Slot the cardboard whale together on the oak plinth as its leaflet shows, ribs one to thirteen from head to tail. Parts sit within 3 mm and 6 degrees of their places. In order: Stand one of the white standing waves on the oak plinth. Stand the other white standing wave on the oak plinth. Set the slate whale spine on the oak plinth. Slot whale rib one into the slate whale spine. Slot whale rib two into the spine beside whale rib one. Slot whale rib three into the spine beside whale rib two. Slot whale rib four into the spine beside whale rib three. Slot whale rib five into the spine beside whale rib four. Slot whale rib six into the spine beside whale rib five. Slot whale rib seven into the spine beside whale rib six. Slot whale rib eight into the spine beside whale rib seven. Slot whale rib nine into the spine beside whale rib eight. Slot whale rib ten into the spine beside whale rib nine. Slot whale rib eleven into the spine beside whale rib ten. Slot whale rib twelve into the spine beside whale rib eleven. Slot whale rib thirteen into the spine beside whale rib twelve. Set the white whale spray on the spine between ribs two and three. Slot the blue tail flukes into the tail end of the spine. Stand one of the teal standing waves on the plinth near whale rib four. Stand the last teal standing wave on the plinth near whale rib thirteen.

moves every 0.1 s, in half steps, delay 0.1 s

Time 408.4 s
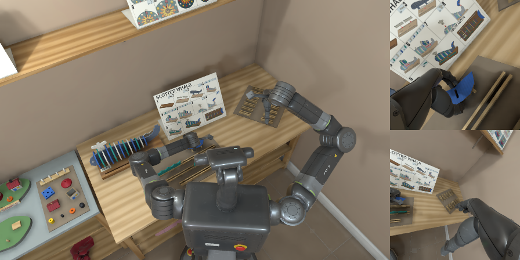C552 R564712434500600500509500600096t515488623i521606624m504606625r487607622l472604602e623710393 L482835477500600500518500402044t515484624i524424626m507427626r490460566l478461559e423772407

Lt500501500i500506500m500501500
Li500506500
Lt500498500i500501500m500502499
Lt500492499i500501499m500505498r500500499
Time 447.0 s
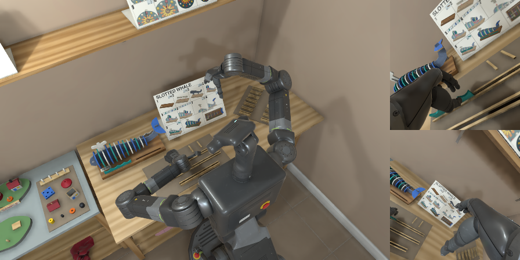C552 R511712469500600500447500585096t515488623i521606624m504606625r487607622l472604602e583710472 L457824442491599513552516416019t515470625i524436626m507436625r490460566l479461560e416777361

hold
L501516497503502501500t500495500i500506500m499504500
L501532497t500494500m499505500
L501536497i500507499m500505500
L500526500t500495500i500507499m500505500
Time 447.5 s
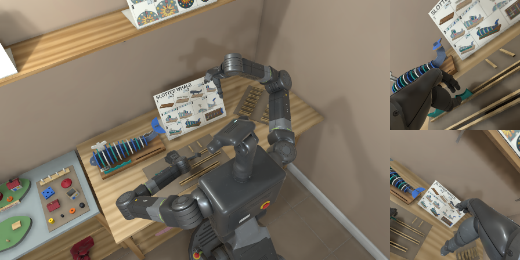C552 R511712469500600500447500585096t515488623i521606624m504606625r487607622l472604602e583710472 L457828442491599514551517416010t515466625i524441626m506440625r490460566l479461560e416779359

L502518499t500495500i500506500m500505500
L502510499t500495500i500505500m500505500
Lt500500499i499499500m500505500
L501502497t501495498i499504498m500501499
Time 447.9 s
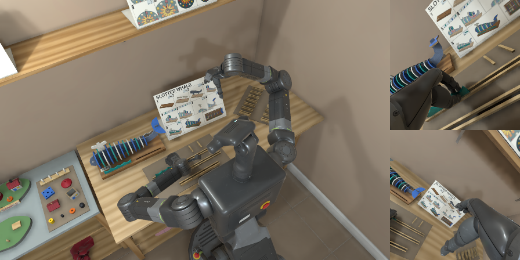C552 R511712469500600500447500585096t515488623i521606624m504606625r487607622l472604602e583710472 L457831442491599515551517416003t514463625i525445626m506445626r490460566l479461560e417781359

Lt501489496i498507498m500503498r500500499l500500499
Lt502483494i498509497m499505496r500500497l501500497
Lt502482494i498510497m499507497
L499498498t502483494r500500497
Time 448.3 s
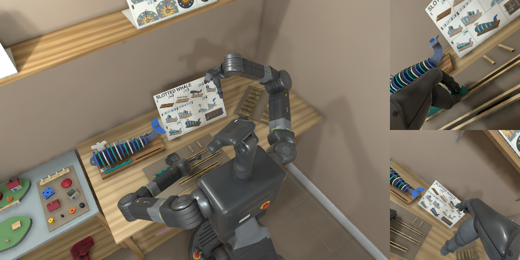C552 R511712469500600500447500585096t515488623i521606624m504606625r487607622l472604602e583710472 L457831442491599515551517416001t514462624i524446626m506445625r490460564l479461558e417781359

L499488498r500500497l501500497
L499474498i497510496m500507496
L498442501r500500497e486474509
L494412502503500501500r500499497l500500498e482460513
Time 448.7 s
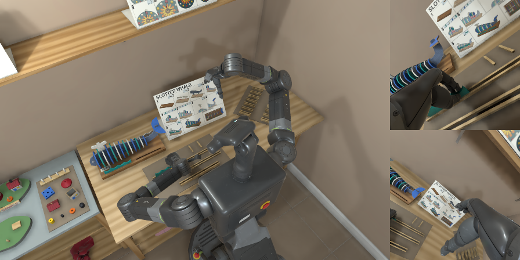C552 R511712469500600500447500585096t515488623i521606624m504606625r487607622l472604602e583710472 L457828442491599514551517416001t514461624i524446626m506445625r490460560l479461555e416779359

L484382508504502499500e475446512
L467374515504502499500e467438504
L434394534507506497500r500499498l500499499
L406438551511508496500
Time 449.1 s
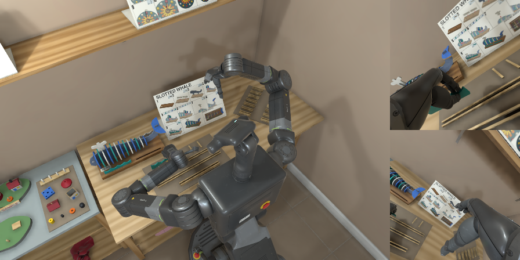C552 R511712469500600500447500585096t515488623i521606624m504606625r487607622l472604602e583710472 L452806445492598517551519416001t514461624i523446626m506445625r490459558l479461553e410767360

L397500565510506494500
L405548571510506494500r499499499l500499499
L430584568e510522505
L451590557e518528519
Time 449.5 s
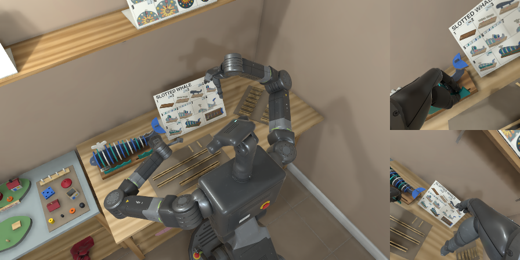C552 R510712469500600500447500585096t515488623i521606624m504606625r487607622l472604602e583710472 L434808458497597524547522415001t514461624i523446626m506445625r490458556l478459552e409767356

L476570539503500501500e519526521
L489542521
L498520507
hold
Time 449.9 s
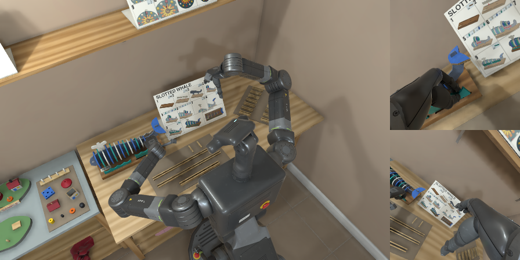C552 R510712470500600500447500585096t515488623i521606624m504606625r487607622l472604602e583710472 L429819465497597524547523415001t514461624i523446626m506445625r490458556l478459551e411770359

hold
hold
hold
hold
L500498500
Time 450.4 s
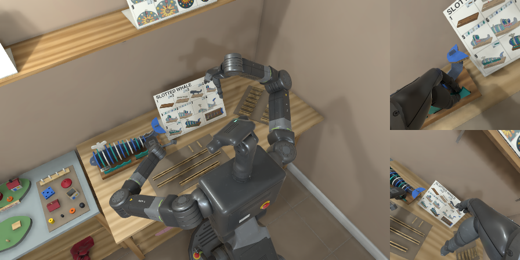C552 R511712469500600500447500585096t515488623i521606624m504606625r487607622l472604602e583710472 L428821465496597525547523415001t514461624i523446626m506445625r490458556l478459551e412771359

L498500505502498499500
L497502508504496499500
L497504510506496498500
L497504508504496499500
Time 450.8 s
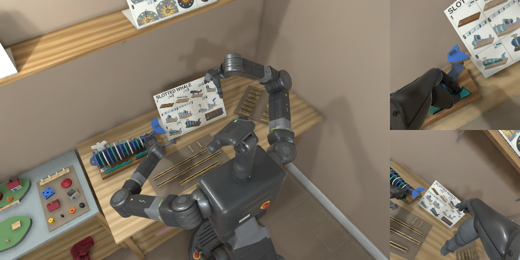C552 R511712469500600500447500585096t515488623i521606624m504606625r487607622l472604602e583710472 L428821467497596527549525416001t514461624i523446626m506445625r490458556l478459551e412772360

L497504508504496499500
L497504508501496497500
L497506508499496498500
L498506505
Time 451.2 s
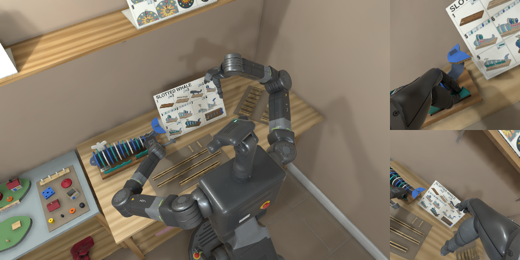C552 R511712469500600500447500585096t515488623i521606624m504606625r487607622l472604602e583710472 L427823469498596527551525418001t514461624i523446626m506445625r490458556l478459551e413773361

L501506502
L504504499500498500500
L506502500500496500500
L506500500500492500500
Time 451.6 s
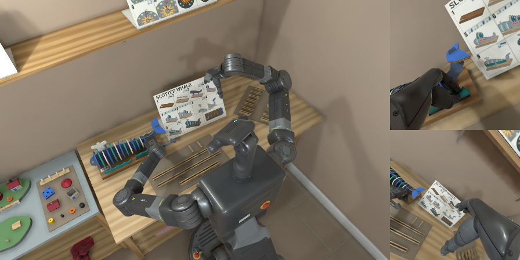C552 R511712469500600500447500585096t515488623i521606624m504606625r487607622l472604602e583710472 L427824469497596527553524419001t514461624i523446626m506445625r490458556l478459551e414774362

L506500500500492500500
L504500499t504484495r500499499l500499499
L500502500497500499500
L496502500495502498500
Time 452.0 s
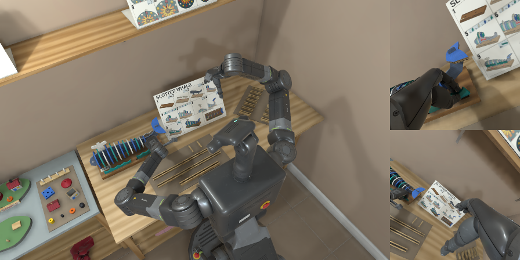C552 R511712469500600500447500585096t515488623i521606624m504606625r487607622l472604602e583710472 L428825469497596526556524420001t514462625i523446626m506445625r490457555l478458551e415775363

L493502498493504498500
L490504497493502498500
L488504496493502498500
L493504498494502500500
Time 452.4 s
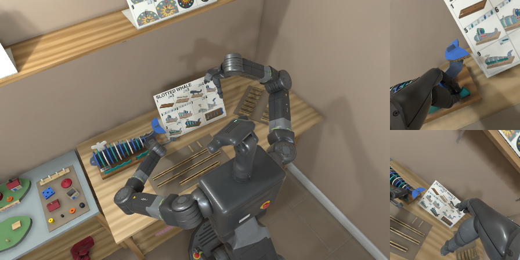C552 R511712469500600500447500585096t515488623i521606624m504606625r487607622l472604602e583710472 L426826469498598522555519418001t514462625i523446626m506445625r490457555l478458551e415773364

L497506499493500503500
L503508501493500503500
L503510501494500502500
L503514503494500502500
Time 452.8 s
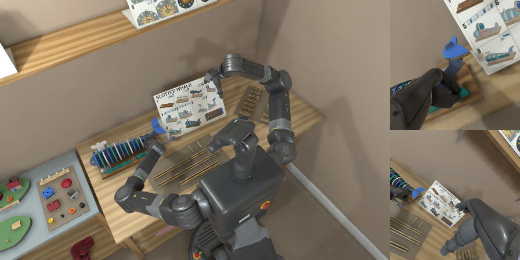C552 R511712469500600500447500585096t515488623i521606624m504606625r487607622l472604602e583710472 L425827469497598517554516418001t514462625i523446626m506445625r490457555l478458551e415773366

L502496499500500500500
L503496497500500500500
hold
L500498500
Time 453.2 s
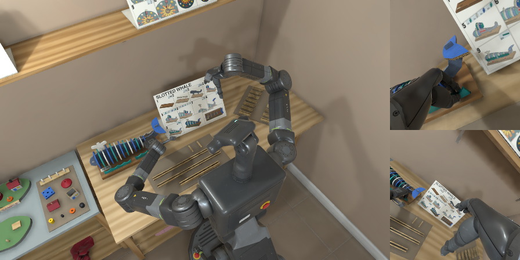C552 R510713470500600500447500585096t515488623i521606624m504606625r487607622l472604602e583710472 L426827469497599517554516417001t514462625i523446626m506445625r490457555l478458551e415773366

Lt503484494i499508497
hold
L502496499498500501500
L502498499
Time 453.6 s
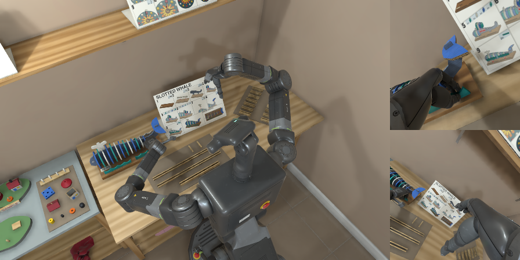C552 R511712469500600500447500585096t515488623i521606624m504606625r487607622l472604602e583710472 L426827469496599516554516417001t515462625i524446626m506445625r490457555l478458551e415773366

L503502501499500503500
L502504499497500503500
L502504499
L503506501496502501500
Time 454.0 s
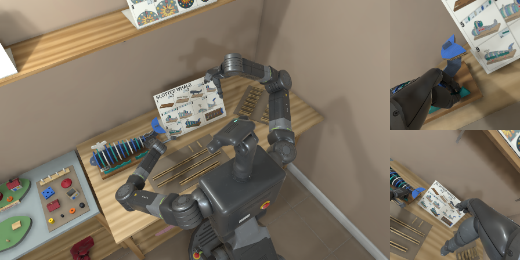C552 R511712469500600500447500585096t515488623i521606624m504606625r487607622l472604602e583710472 L426827469495599514554515417001t514461625i525446626m506445625r490457555l478458551e416773367

L503508501496502501500
L503510501496500501500
L503510501496500501500
L503506501496500501500
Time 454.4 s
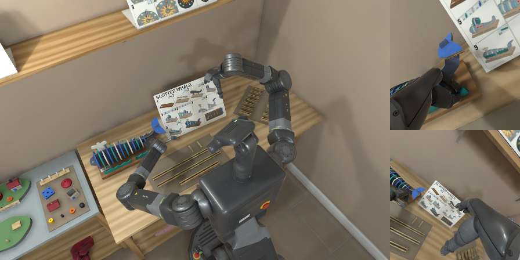C552 R511712469500600500447500585096t515488623i521606624m504606625r487607622l472604602e583710472 L426829470494599512554513417001t515461624i525446626m506445625r490457555l478458551e417773368

L502502499
L502502499
hold
hold
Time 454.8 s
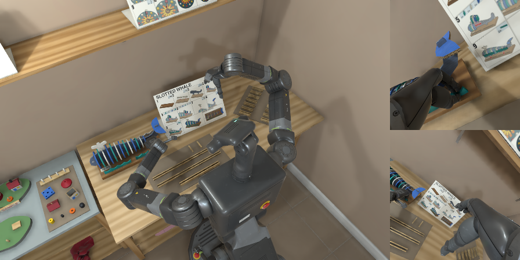C552 R511712469500600500447500585096t515488623i521606624m504606625r487607622l472604602e583710472 L426830470494599511554512416001t514461624i525446626m506445625r490457555l478458551e417773369

hold
L501494497t502489496i498506498m499505498
L503492497498500501500t501497499i500502499m500502499
L501490497t500501500i500499500m500499500
L501488497t500501500m500498500
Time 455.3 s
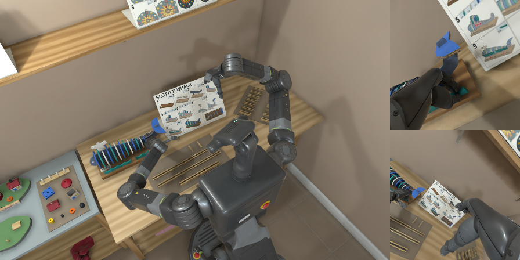C552 R511712469500600500447500585096t515488623i521606624m504606625r487607622l472604602e583710472 L426830470494599510554512416002t514463625i525446626m506445625r490457555l478458551e417773369

L502480495t500501500i500498500m500498500
L504468494t500502500i500497500m500497500
L508456486t500506500i500492500m500494500r500501502l500501501
L510448481t501506500i499492500m500494500r500501504l500501503
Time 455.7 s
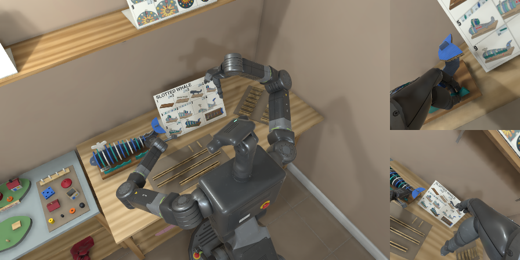C552 R511712469500600500447500585096t515488623i521606624m504606625r487607622l472604602e583710472 L427825469494599510553512416008t514465625i525443626m506441625r490457555l478458551e416771369

L507448484r500502507l501502506e484474493
L505448492r500500505l501501504
L509432484r500500502
L519416467r500500502l500500502
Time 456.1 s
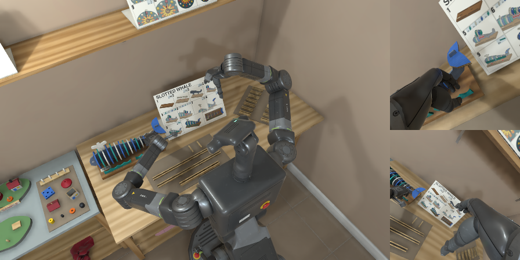C552 R511712469500600500447500585096t515488623i521606624m504606625r487607622l472604602e583709472 L428817467494599510553512416019t515470625i524436626m506436625r490459562l478460556e413767368

L536418437
L554434411r500500502e476480460
L561452397r500500502l500500502e476484455
L559464402e483488462
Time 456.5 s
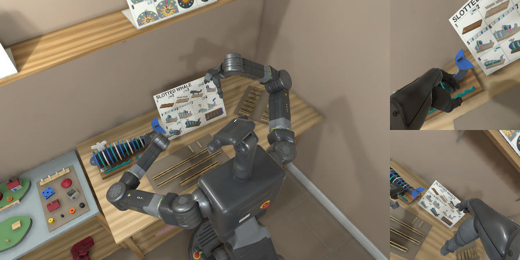C552 R511712469500600500447500585096t515488623i521606624m504606625r487607622l472604602e583710472 L436801454493599511553512416019t515470625i524436626m506436625r490459564l478460558e408762360

L546476424l501500501e489494472
L532484449r500501501l501501501e494496483
L516494475
L506496489i500501499r500501501
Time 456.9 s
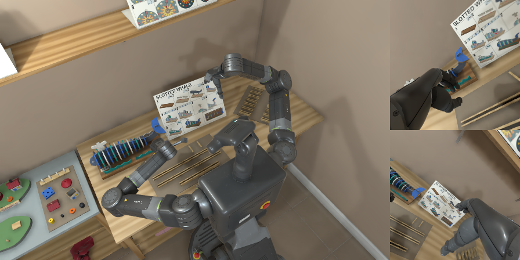C552 R511712469500600500447500585096t515488623i521606624m504606625r487607622l472604602e583710472 L443797440493599510553512416019t515470625i524436626m506436625r490459565l479461559e407761356

L501498497
hold
hold
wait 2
L504498499
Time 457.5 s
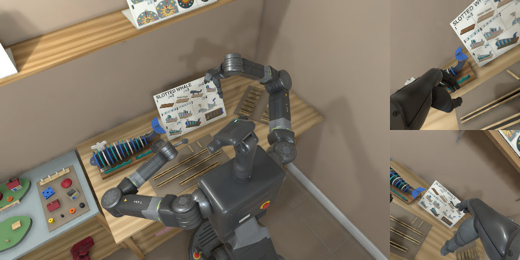C552 R511712469500600500447500585096t515488623i521606624m504606625r487607622l472604602e583710472 L444797440494599510553512416019t515470625i524437625m506436625r490460566l479461560e407761356

hold
hold
hold
hold
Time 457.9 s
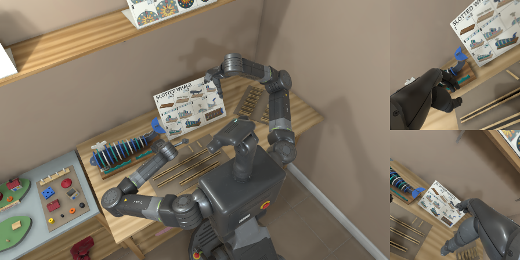C552 R511712469500600500447500585096t515488623i521606624m504606625r487607622l472604602e583710472 L444797440494599510553512416019t515470625i524437625m506436625r490460566l479461560e407761356

hold
hold
hold
hold
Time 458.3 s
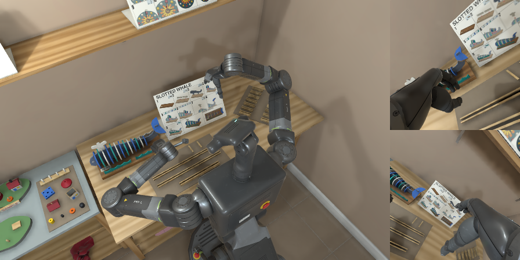C552 R511712469500600500447500585096t515488623i521606624m504606625r487607622l472604602e583710472 L444797440494599510553512416019t515470625i524437625m506436625r490460566l479461560e407761356

hold
hold
hold
hold
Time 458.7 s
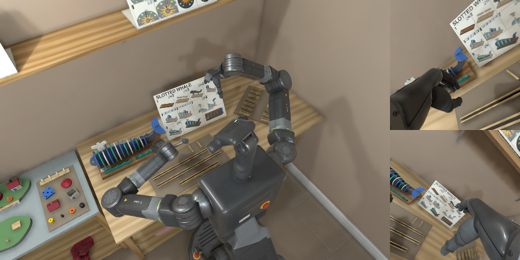C552 R511712469500600500447500585096t515488623i521606624m504606625r487607622l472604602e583710472 L444797440494599510553512416019t515470625i524437625m506436625r490460566l479461560e407761356

done
